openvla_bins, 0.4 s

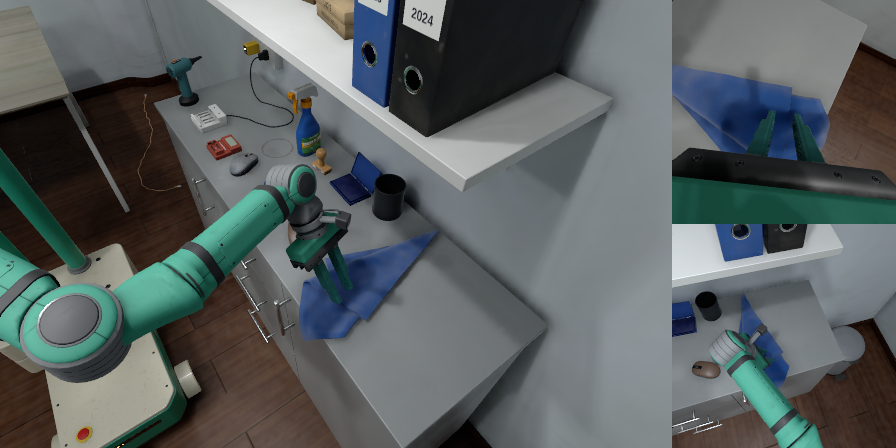R 11 145 855, 34 80 50, -59 60 -54, 32. Camera 779, 0 -67 -74

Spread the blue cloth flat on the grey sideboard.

129 139 140 128 129 129 63
